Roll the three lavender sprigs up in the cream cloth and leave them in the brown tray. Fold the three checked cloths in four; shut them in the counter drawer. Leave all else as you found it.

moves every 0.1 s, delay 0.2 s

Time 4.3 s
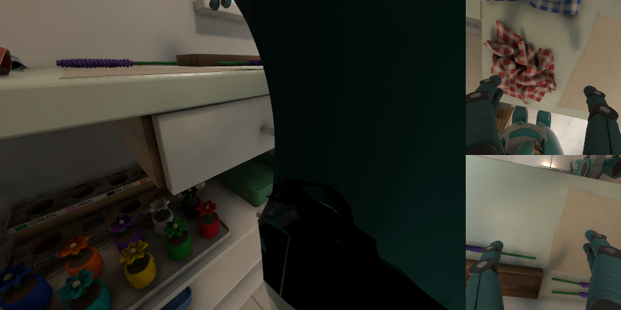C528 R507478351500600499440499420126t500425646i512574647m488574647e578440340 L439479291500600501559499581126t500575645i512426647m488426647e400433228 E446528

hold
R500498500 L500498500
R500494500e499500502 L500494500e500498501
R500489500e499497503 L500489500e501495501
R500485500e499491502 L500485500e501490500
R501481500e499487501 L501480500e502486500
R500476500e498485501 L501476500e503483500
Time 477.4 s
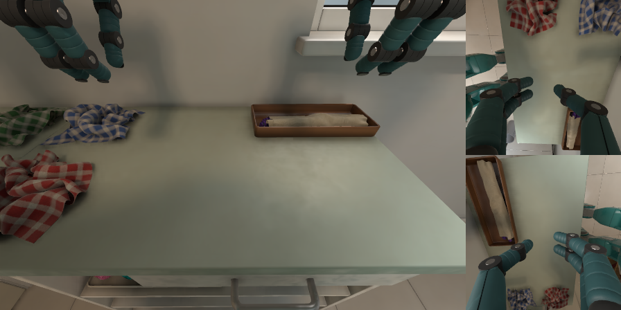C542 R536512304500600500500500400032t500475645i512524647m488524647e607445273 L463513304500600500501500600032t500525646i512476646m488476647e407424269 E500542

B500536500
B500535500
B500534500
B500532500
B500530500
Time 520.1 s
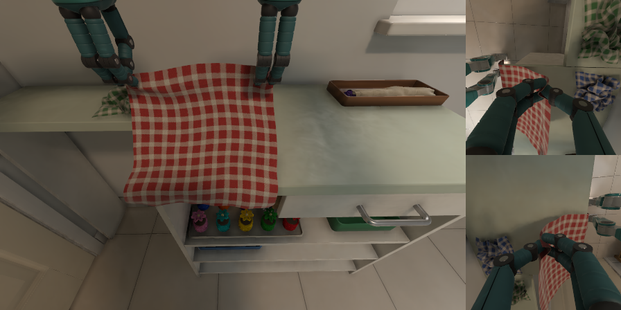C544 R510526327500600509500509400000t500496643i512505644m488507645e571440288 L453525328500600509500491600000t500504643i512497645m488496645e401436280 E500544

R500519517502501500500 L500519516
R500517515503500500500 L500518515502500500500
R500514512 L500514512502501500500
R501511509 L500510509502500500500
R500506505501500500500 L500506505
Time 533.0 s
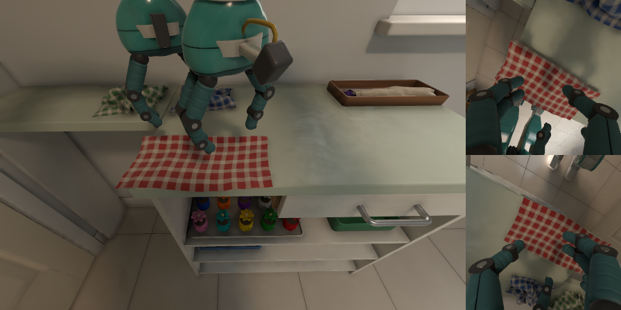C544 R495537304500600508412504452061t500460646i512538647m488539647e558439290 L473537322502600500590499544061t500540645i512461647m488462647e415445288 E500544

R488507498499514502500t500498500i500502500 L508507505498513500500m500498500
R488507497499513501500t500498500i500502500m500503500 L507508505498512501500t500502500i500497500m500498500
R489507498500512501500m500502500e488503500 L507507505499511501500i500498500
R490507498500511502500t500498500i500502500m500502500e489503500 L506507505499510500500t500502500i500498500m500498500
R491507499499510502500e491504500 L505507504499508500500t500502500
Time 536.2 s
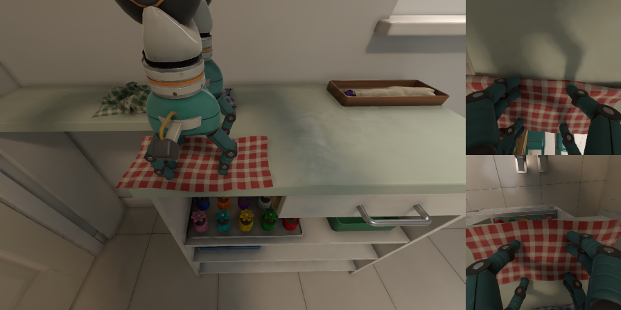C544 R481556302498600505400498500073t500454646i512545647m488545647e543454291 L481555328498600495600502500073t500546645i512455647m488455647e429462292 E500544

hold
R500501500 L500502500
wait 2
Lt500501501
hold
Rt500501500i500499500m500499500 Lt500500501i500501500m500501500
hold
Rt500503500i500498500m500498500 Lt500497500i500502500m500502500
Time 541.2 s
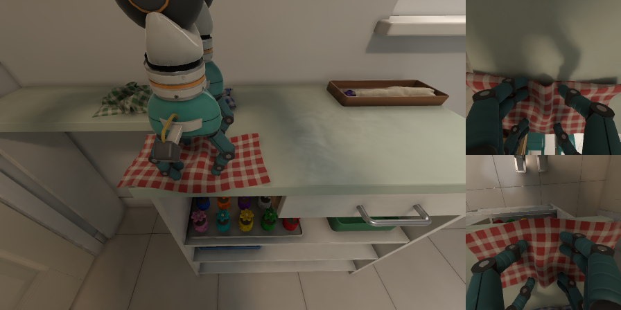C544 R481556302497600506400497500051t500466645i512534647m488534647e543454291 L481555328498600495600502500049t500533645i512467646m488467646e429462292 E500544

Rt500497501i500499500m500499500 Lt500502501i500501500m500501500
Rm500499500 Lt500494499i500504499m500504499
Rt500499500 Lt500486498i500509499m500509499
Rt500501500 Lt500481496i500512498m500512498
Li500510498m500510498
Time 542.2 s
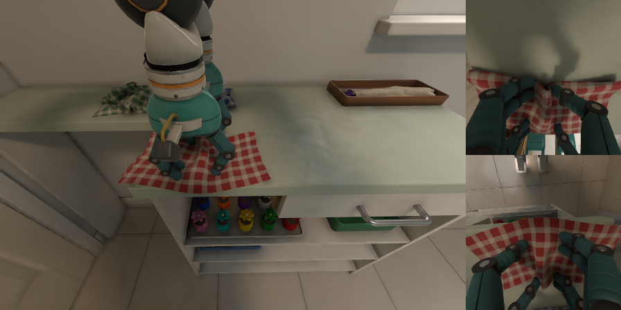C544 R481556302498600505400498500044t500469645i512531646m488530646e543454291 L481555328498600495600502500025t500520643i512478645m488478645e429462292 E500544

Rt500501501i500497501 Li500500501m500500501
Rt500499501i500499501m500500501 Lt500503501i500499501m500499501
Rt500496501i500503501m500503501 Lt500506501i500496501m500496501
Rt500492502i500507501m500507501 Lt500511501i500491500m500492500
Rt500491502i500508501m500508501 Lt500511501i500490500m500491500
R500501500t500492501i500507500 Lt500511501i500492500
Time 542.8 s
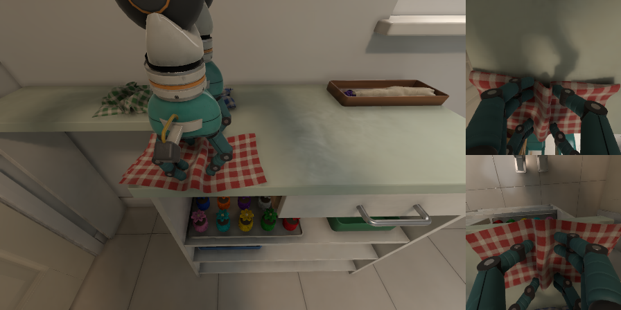C544 R481556302497600505400497500033t500475644i512525646m488525646e543455291 L481555328498600495600502500030t500523644i512477646m488476646e429462292 E500544

Rt500493501i500503500 Lt500508501i500496500
Lt500507501
Rt500495500 Lt500506501
Rt500499500i500499500m500499500 Lt500499500i500502500m500502500
Lt500492499i500505499m500505499
Rt500503500i500498500m500497499 Lt500486497i500510498m500510498
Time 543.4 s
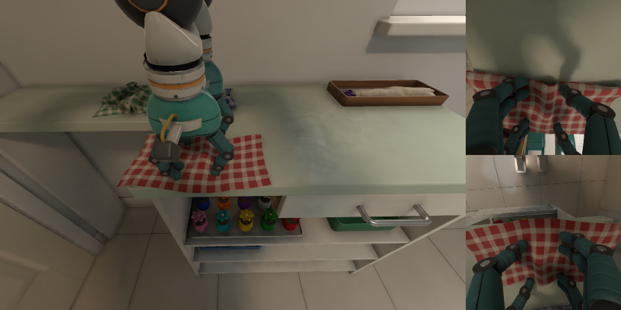C544 R481556302498600505400498500049t500466645i512532646m488532647e543454291 L481555328498600495600502500049t500534645i512468646m488468646e429462292 E500544

Rt500508499i500494499m500494499 L500502500t500484497i500511498m500511498
Rt500512498i500491498m500491498 Lt500491498i500507499m500507499
Rt500510498i500493499 Lt500497500i500504500
Lt500501502m500501501
Rt500500501i500500501m500500501 Lt500503502i500499501m500498501
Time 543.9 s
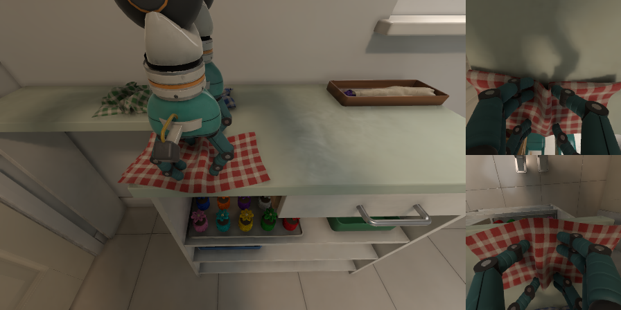C544 R481556302498600505400498500038t500472644i512527646m488527646e543455291 L481556328498600495600502500024t500520642i512478645m488478645e429462292 E500544

Rt500495502i500504501m500504501 Lt500508502i500494501m500494501
Rt500492502i500506501m500507501 Lt500511502i500491501m500492501
Rt500492502i500506501m500506501 Lt500511502i500492501m500492501
Rt500493501 Lt500509502m500495501
Rt500494501i500502500 Lt500508502
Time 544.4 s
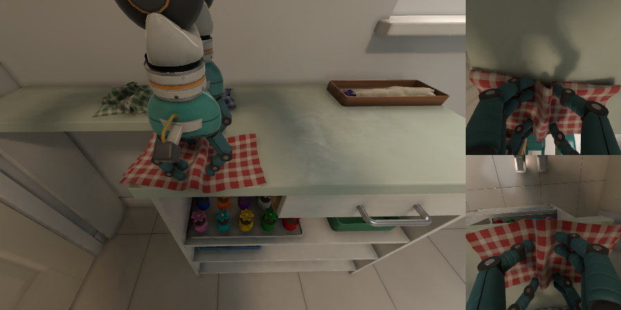C544 R481556302497600505400497500034t500474645i512526646m488526646e543455291 L481555328498600495600502500032t500524644i512475646m488475646e429462292 E500544

Rt500495501
Rt500495501 Lt500506501
hold
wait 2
Rt500501500i500498500m500499500 Lt500499500i500501500m500501500
Rt500504499i500497499m500496499 Lt500493499i500505499m500506499
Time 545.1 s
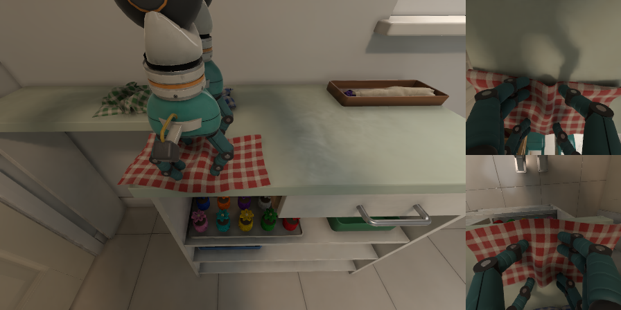C544 R481556302498600505400498500045t500468646i512530646m488530647e543454291 L481555328498600495600502500045t500533645i512470646m488470647e429462292 E500544

Rt500503500i500498500m500499500 Lt500485497i500511498m500511498
Rt500506499i500497499m500496499 Lt500480494i500515496m500515496
Rt500510498i500493499m500492499 Lt500485496i500511498m500512497
Rt500512497i500491498m500490498 Lt500494499i500506500m500506499
Rt500510498i500492499 Lt500501502i500501501
Rt500505499m500495499 Lt500505503i500497502m500497502
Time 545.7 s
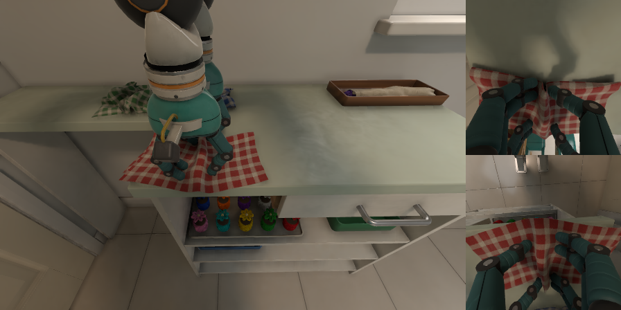C544 R481556302498600505400498500032t500475644i512525645m488524646e543454291 L481556328498600495600502500013t500514641i512484643m488484643e429462292 E500544

Rt500501500m500498500 Lt500508503i500494502m500493502
Rt500498502i500500501m500501501 Lt500510503i500491502m500491503
Rt500495503i500503502m500504502 Li500495502m500494502
R500501500500500501500t500494503i500504502m500505502 L500501500500500501500i500497501
Rt500497501i500502501m500503501 Lt500503501
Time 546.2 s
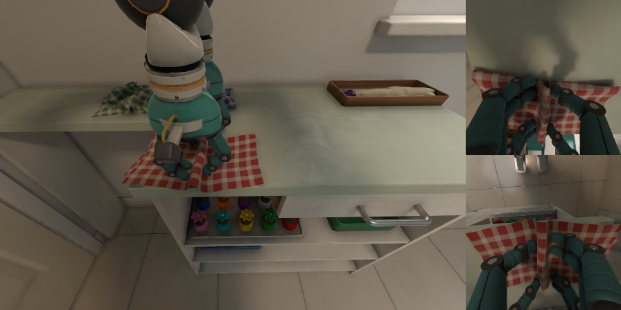C544 R481557302497600505400497500020t500481643i512519645m488518645e543455291 L481555328498600495600502500025t500521644i512478646m488479646e429462292 E500544

Rt500497501i500501501 Lt500497500i500503499m500504499
Rt500498501 Lt500491498i500507498m500508498
Rt500504499i500496499m500496499 Lt500484495i500513496m500513496
Rt500511497i500491498m500491498 Lt500478490i500518493m500518493
Rt500519493i500485495m500484495 L500501500500500501500t500481491i500516494m500516494
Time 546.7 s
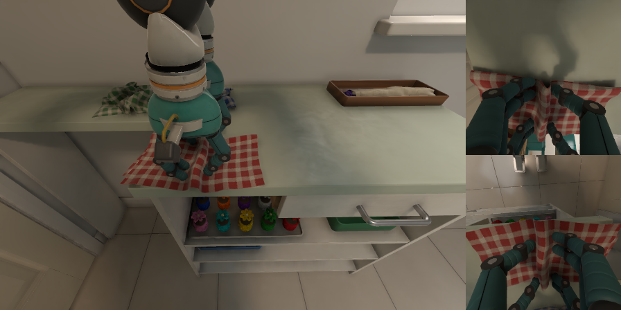C544 R481556302496600506400496500025t500479645i512521647m488522646e544455291 L481555328497600495600503500020t500518644i512481646m488482646e429462292 E500544

R501501500500500501500t500523490i500482493m500481493 Lt500489496i500510497m500510497
Ri500485494m500484494 Lt500495499i500506499m500506499
Rt500511496i500489497m500489497 L500500500500500501500t500493498i500507498m500507498
Rt500509496i500490497m500491497 L500501500i500508498m500508498
R499501499500500501500t500511495i500489496m500489496 Lt500490496i500510497m500510497
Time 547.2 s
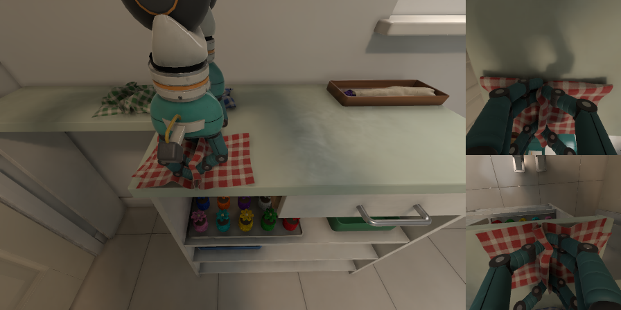C544 R481557302496600506400496500000t500494640i512509643m488508643e544455291 L481555328496600495600504500000t500505640i512491643m488492643e430462292 E500544

Rt500513494i500487495m500488495 L500501500500500501500t500489495i500511496m500511496
R500501500500500501500t500514493 Lt500487494i500512495m500513495
Rt500515492i500486494m500487494 L500501500500500501500t500485493i500513495m500514494
R500501500500500501500t500516492i500485494m500486494 Lt500485492i500514494
Lt500484492m500515493
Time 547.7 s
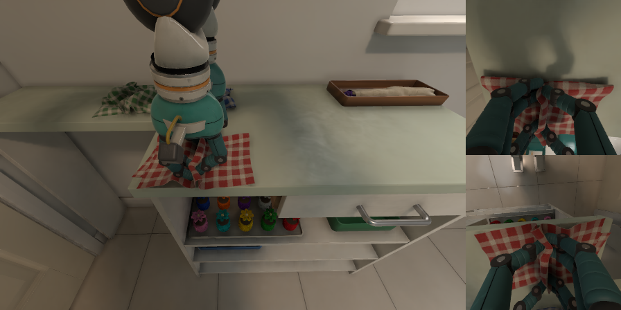C544 R481557302494600506400494500000t500494641i512509644m488508644e545455291 L481555328494600495600506500000t500505641i512492644m488493644e431462292 E500544

Lt500484491i500515493
Rt500516491i500484493m500485493
Rt500517491
L500501500499500501500
hold
L500501501500500500500
hold
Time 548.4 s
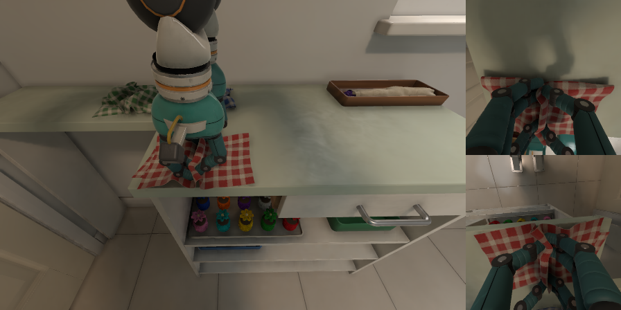C544 R481557302493600506400493500000t500495642i512509645m488508645e545455291 L481555327493600495600507500000t500505641i512492644m488492645e432462292 E500544

Rm500484493
hold
Rt500517490
R500499500 L500499501
R500496500i500483492e499494500 L500496501
R500493500e499492500 L500493501500500499500
R500490499500500499500e500492499 L500490500
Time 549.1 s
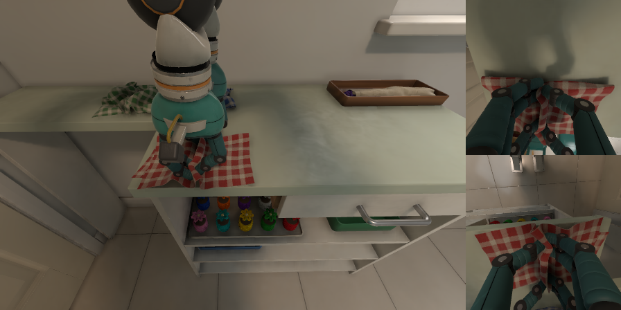C544 R481556302494600506400494500000t500495642i512509645m488507645e545455291 L481555327493600495600507500000t500505641i512492644m488492645e432462292 E500544

R500487499e501491499 L500488500500500499500
R500487500e501491499 L500486501500500499500
R500488500499500499500 L500487501500500499500
R500486500 L500486501500500499500
R500486499500500498500 L500486500500500499500
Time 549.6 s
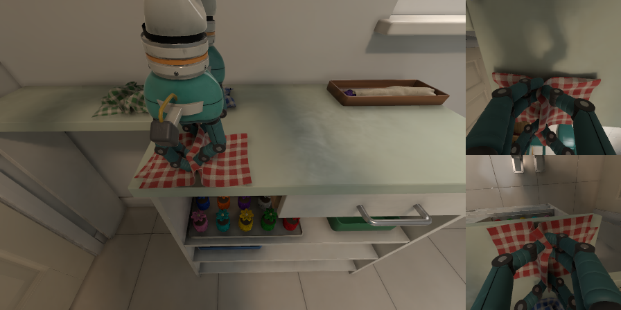C544 R481550302495600506400494500000t500495642i512508645m488507645e546450291 L481549328495600495600505500000t500505641i512492644m488492645e429458292 E500544

R500486499 L500486500500500499500
R500485499500499499500 L500486500500499499500e497489499
R501484500 L501485501500499499500e498488499
R503483500500498499500 L501483502500498499500e498489498
R504482500500497499500 L501482501500497499500
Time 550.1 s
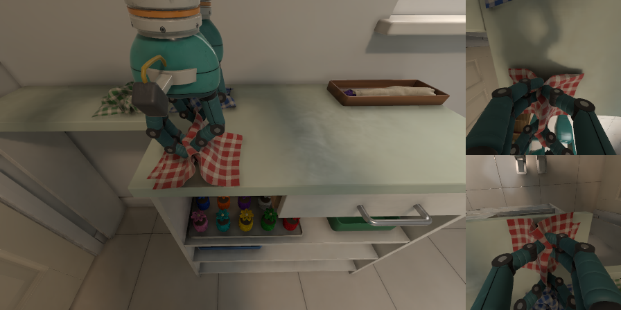C544 R481542302497600506400497499000t500495642i512508645m488507645e546445290 L481541327497600495600503500000t500505641i512492644m488492645e427453292 E500544

R505481501500497499500m500484492 L502481502500497499500
R506483500499496499500 L502482502499496499500
R506484501500496499500 L503483502500495499500
R507486502500495499500 L503485503500495499500
R507489501500495499500 L503489502500495499500
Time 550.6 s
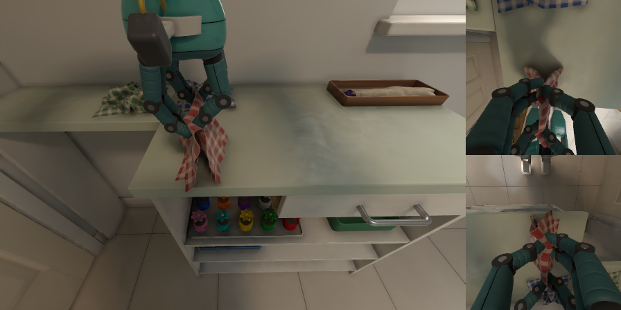C544 R484532303498600505400498493000t500495642i512508645m488507645e550439289 L482532328499600495600501506000t500505641i512492644m488492645e426448291 E500544

R508492501500495499500e505492498 L503492502500494499500
R510496502500494498500 L505495502500494499500
R512498503501493498500 L506497502501493499500
R514499504501491498500 L508499502501491498500
R517499506502490498500 L510499502502490498500m500516493
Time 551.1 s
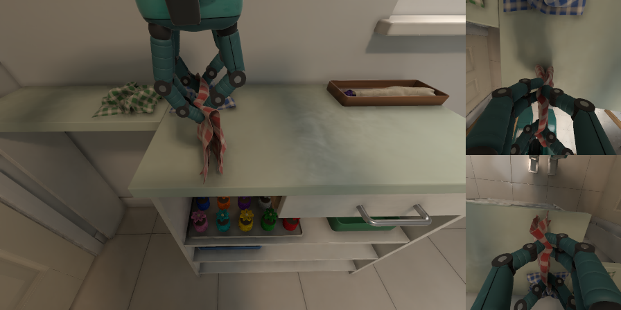C544 R488528304500600505401501483000t500495642i512508645m488507645e554435288 L484527329502600495599499517000t500505641i512492644m488492645e426445290 E500544

R520499507502489497500 L512499502502488498500
R522498508503487497500t500518490 L514498501503487497500
R523499509503486497500 L516499501503486497500i500515493
R525499510503485497500 L517499501503485497500
R527499510503484496500e520494496 L519500501503484497500
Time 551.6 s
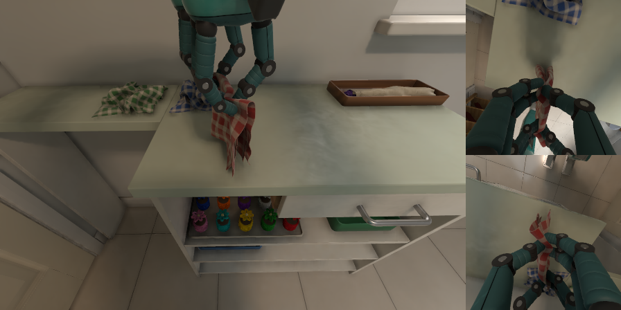C544 R498527308502600510407506463000t500495642i512508645m488507645e561434288 L491526330507600500593494537000t500505641i512493644m488493645e428444290 E500544

R529499511504483496500e521493494 L520499501504483497500t500483491i500515493
R529499511504483497500e523495493 L520499501504482497500
R530498512504482497500 L521498501504482497500
R532500512504482496500 L522501501504482497500t500483490i500516493m500516492
R532500512505482496500 L522500501505482497500
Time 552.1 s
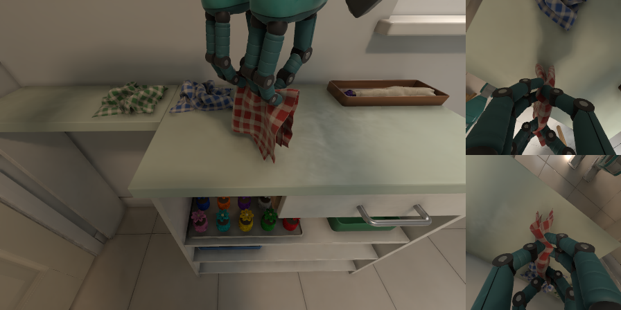C544 R514526314504598517424514436000t500495642i512508645m488507645e573432285 L501525331511599509576485564000t500504642i512493645m488493645e433442290 E500544

R532499513505482496500 L522499501505482497500
R531499512504482496500 L522499501505482496500i500516492m500517492
R531500512504482497500e524498488 L522500501504482496500e524493497
R530500512504482497500 L522500501504482497500e526493496
R529499512505483497500 L521499501504482497500
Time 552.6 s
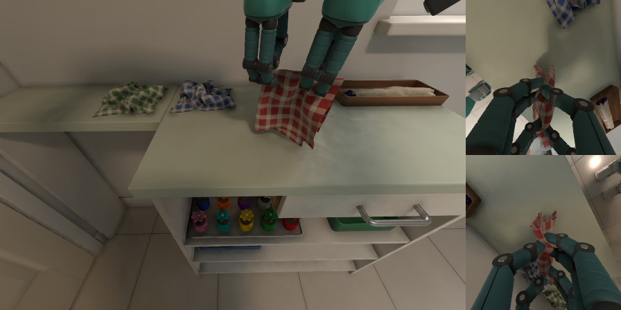C544 R531526321503596526451524416000t500495642i512508645m488507645e587431280 L514525331512597522549475584000t500504642i512493645m488493645e443439290 E500544

R528499511504484497500 L520499501504483497500
R527500510504485496500 L519499501504485497500
R525500510504486497500 L518500501504486498500
R523500509503487498500 L516501501503487498500
R521500508503488497500 L515500501503488498500
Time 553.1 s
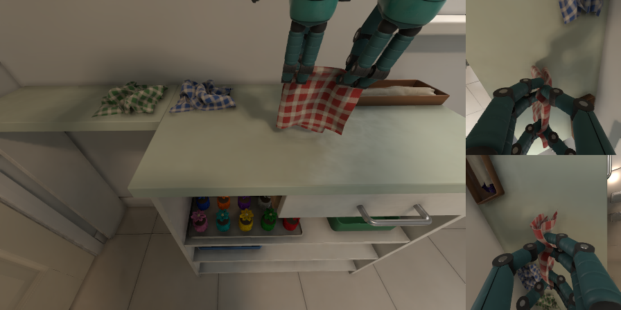C544 R546526327499594534480533408000t500495642i512508645m488507645e600431273 L525524332509594532520467592000t500504642i512493645m488493645e457437287 E500544

R519500507502490497500 L512500501503490498500
R516500506502492498500 L508500501502491499500
R510500504 L504500501
L499501501501498500500m500517491
R503500500
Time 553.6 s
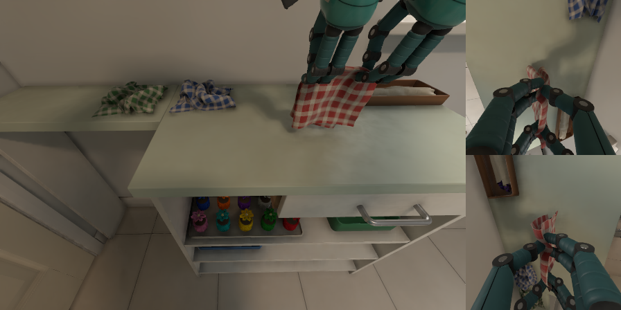C544 R555525331495593538500538407000t500495642i512508645m488507645e607432267 L533524332506593537501463593000t500504642i512493645m488493646e467438284 E500544

hold
hold
hold
hold
hold
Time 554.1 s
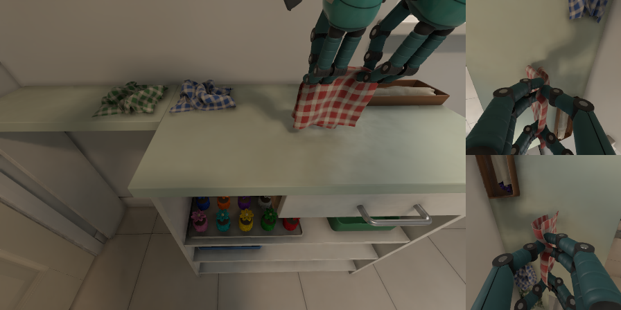C544 R555525331495592538500538407000t500495642i512508645m488507645e608433267 L533524332506592538500462592000t500504642i512493645m488493645e468438284 E500544

hold
hold
hold
hold
hold
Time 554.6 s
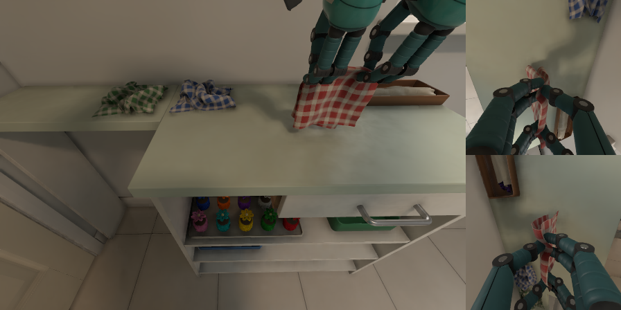C544 R555525331495592538500538407000t500495642i512508645m488507645e608433267 L533524332506592538500462592000t500504642i512493645m488493645e468438284 E500544

hold
R501503507501500501500 L497503508500500500500
R501505513 L498505514501501499500
R500508515502500501500e494504507 L499509515502501499500
R500509513503500501500 L499509513503501499500
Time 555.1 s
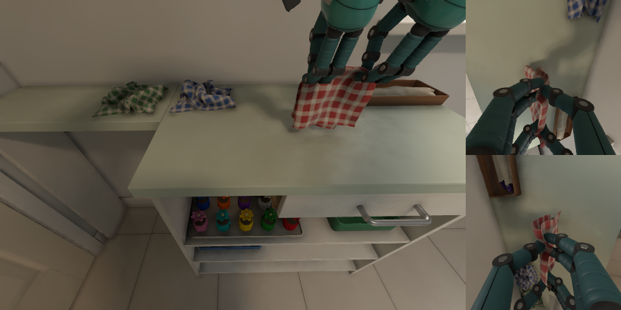C544 R555526333494592539501539408000t500495642i512508645m488507645e607433267 L533525334506592538500462592000t500504642i512493645m488493645e468439284 E500544

R500509505503500501500 L499509505503501499500
R500510497503501501500 L499511498503500500500
R500510492503501500500 L498511493503500500500
R500511490503500500500 L499511490503500500500
R500511488503500500500 L498511488503500500500
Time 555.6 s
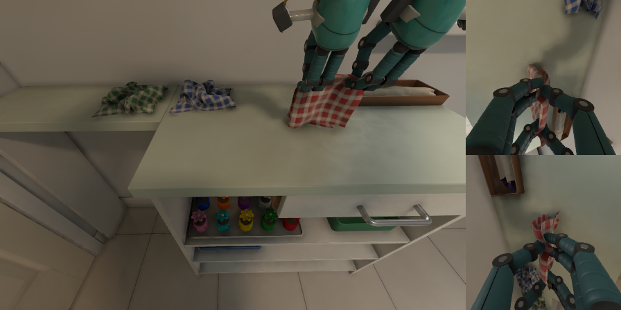C544 R555531336492590543500543410000t500495642i512508645m488507645e606436270 L533530337508590543500457590000t500504642i512493645m488493645e469442284 E500544

R501511487503500500500 L499511487503500500500
R500511486503500500500 L499511486503500500500
R501513485503501500500 L499512485502500500500
R501513484503501500500 L499513484502500500500t500483490
R501513483 L499513483503500500500
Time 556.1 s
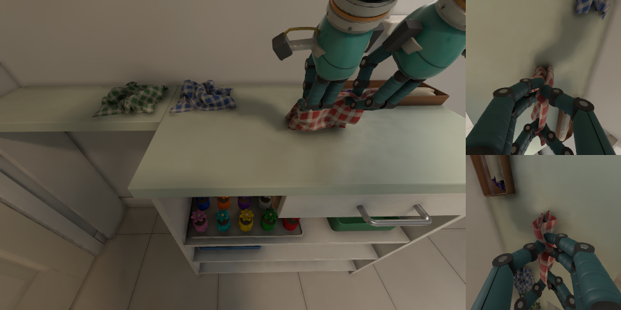C544 R555537329492587548501548412000t500495642i512508645m488507645e609440268 L533536330508587548500452588000t500504642i512493645m488493645e471441283 E500544

R501513482502500500500 L499513482
R501514481503500500500 L499513481502500501500e511499494
R501513482 L499512482502500501500e512500494
R501511482502501501500 L499512482502500500500e509502495
R501511481 L499511481502500500500e508502496
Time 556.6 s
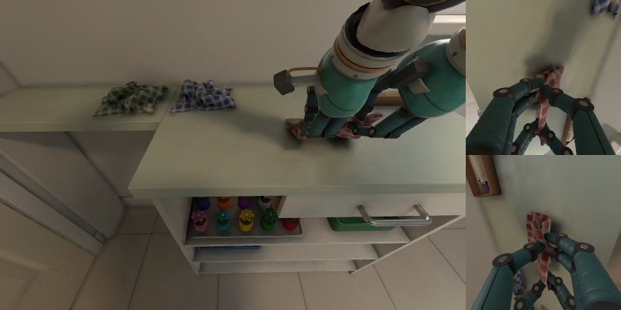C544 R555544319492585552501552415000t500495642i512508645m488507645e613447266 L533543321508585552500448585000t500504642i512493645m488493645e476440281 E500544

R501511480502500500500 L499511480e509503495
R501512479 L498512479501500500500
R501510480 L499510480502500500500
R501512480501501500500 L499511480
R501510482 L499509482501500500500
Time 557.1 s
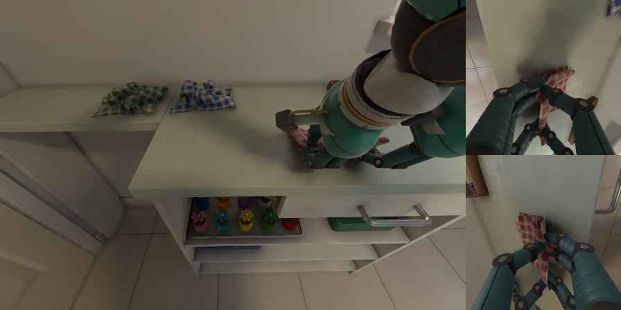C544 R555550309492583554500555416000t500495642i512508645m488507645e617454264 L533549310509583554500445584000t500504642i512493645m488493645e481442278 E500544

R501508485501500500500 L499508485
R501506489 L499506489
R501504494 L499503493
R501501498
hold
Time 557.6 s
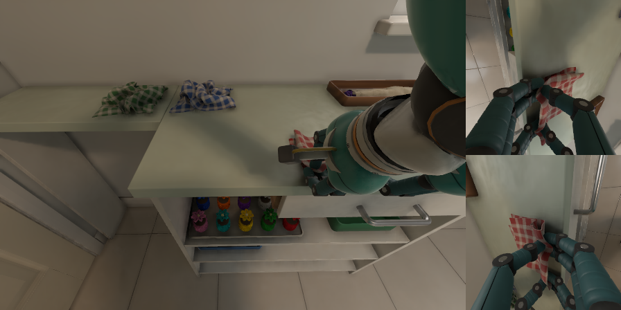C544 R555554301492583556500556417000t500495642i512508645m488507645e618459262 L533553302509583556500444583000t500504642i512493645m488493645e484445276 E500544

hold
hold
R502501500496500499500 L499500501497499501500
R502501501492500499500t500514492i500486494m500487493 L499501501492499501500t500486493i500514494m500514493e494497504
R501501502489501500500t500505498i500494498m500494498 L499501501488500500500t500496498i500506498m500506497
R501501501486501500500t500494503i500502501m500503501 L499501501487500500500t500506503i500497501m500497501
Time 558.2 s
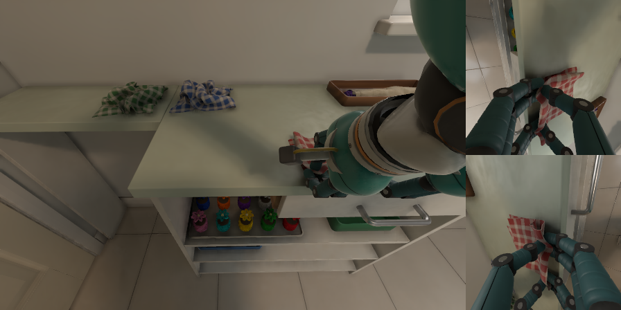C544 R555554301492585553501553415000t500495642i512508645m488507645e618459263 L533553302508584553500447585000t500504642i512493645m488493645e484445277 E500544

R501501501485500500500t500492503i500504501m500505501 L499500501486500500500t500509503i500496501m500495501
R501501501486500500500t500491503i500504501m500505501e487480510 L500500501486500500500t500510504i500494502m500495501
R499501501488500500500i500503501 L501501500488500500500i500496501
R499500501490500500500t500495501i500504501m500504501 L500501500490500500500t500505501i500495500m500496500
R499500499493500500500m500503500 L500501499492500500500t500502500i500497500
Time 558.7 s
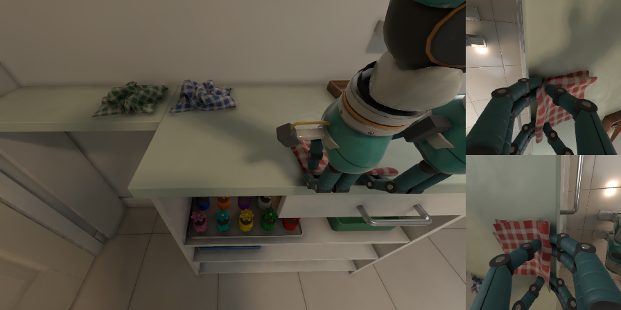C544 R555555300492595531500531405007t500487645i512511646m488512646e614450266 L533554302508595531500469595007t500513645i512489647m488488647e476445281 E500544

R499500499495500500500t500497500i500505500m500504500 L500500499495500500500t500502499i500496500m500497500
R500501498496500500500t500497500i500504500m500504500 L501500498496500499500t500503499i500495500m500496500
R500501498496500500500i500504500 L501501498496500499500t500503500i500495500
R500501497496500500500t500496500i500505500m500505500 L500501497496500500500t500505500i500493500m500495500
R500501497497500500500m500503500 L500501496497500500500t500504500i500492501m500496500
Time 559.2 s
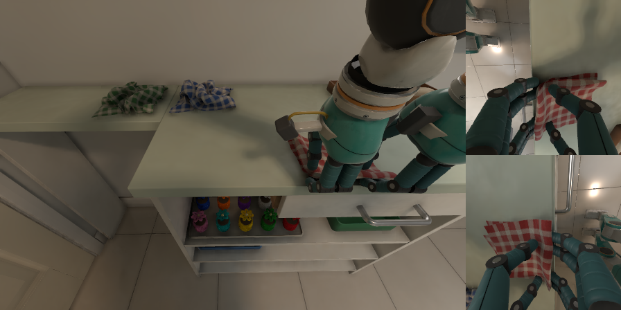C544 R555556300492598520500520402017t500482646i512516646m488516647e610446269 L533554301508598519500480598016t500517645i512485646m488484647e471449284 E500544

R500501497497500500500t500494500i500508501m500505500 L500501496498500500500t500506500i500489501m500494500
R500500497t500497500i500504500m500503500 L500501497498500500500t500504500i500495501m500496500
R500500496499500500500t500494500i500506500m500506500 L500501497t500505500i500496500m500494500
R500501496499500500500t500497500i500502500m500503500 L500501496499500500500t500504500
R500501496t500494500i500506500m500506500 L500501496t500505500i500496500m500494500
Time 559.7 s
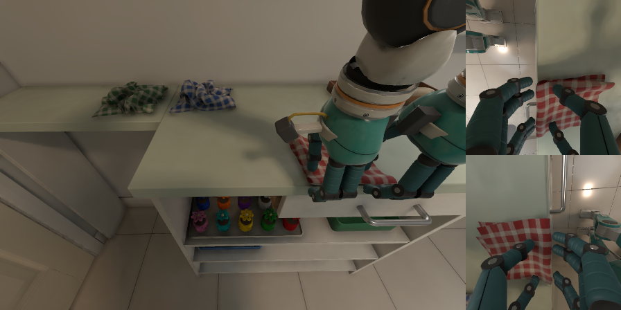C544 R555556298492599515500515401028t500477646i512523647m488522647e609445270 L533555299508599515500485599030t500524645i512475647m488478647e470451285 E500544

R500501496t500497500i500503500m500503500 L500501496t500504500i500497500m500496500
R500501496501500500500t500494500i500506500m500507500 L500501496501500500500t500506500i500495500m500495500
R500501496502500500500t500497500i500503500m500503500 L500501496502500500500t500504500
R500501496502500500500t500494500i500506500m500507500 L500501496502500500500t500506500i500494500m500494500
R500501497502500500500t500497500i500503500m500503500 L500500497502500500500t500503500i500496500m500496500
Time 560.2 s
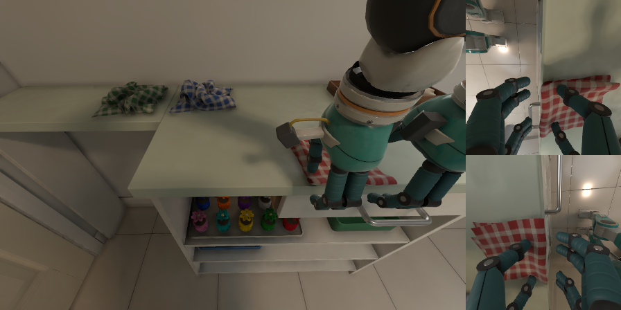C544 R555556296492599515500515401041t500470646i512529647m488529647e610446269 L533555297508599515500485599043t500531645i512471647m488471647e470450285 E500544

R500501498t500493500i500507500m500507500 L500500498t500506500i500494500m500494500
Ri500505500 Lt500504500
R500500499 L500501499
hold
hold
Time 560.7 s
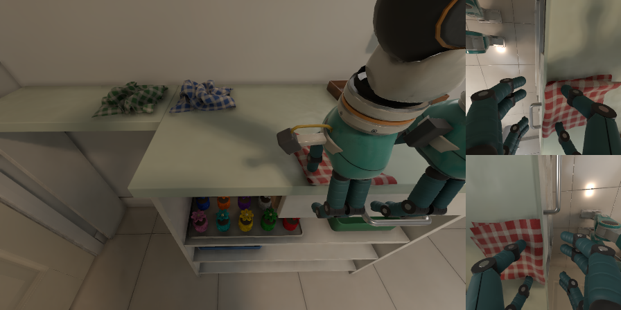C544 R555557294492598517500517401056t500463646i512536647m488536647e611447269 L533556296508598517500483599056t500537645i512464647m488464647e472449284 E500544

hold
R500499500 L500498500
R500496500 L500496500
R500493500 L500493500
R500491500 L500491500
R500489501 L500489501
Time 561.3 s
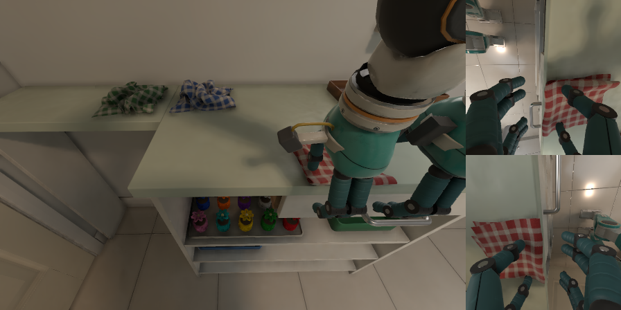C544 R555556294492598517500517401058t500462646i512537647m488537647e611446268 L533555296508598517500483599057t500538645i512463647m488463647e472449284 E500544

R500488501 L500488501
R500488501 L500488501
R500489501t500501500 L500488501
R501489501 L499488502
R502489502i500499500m500499500 L497488504500500501500t500499500i500501500m500501500e498490499
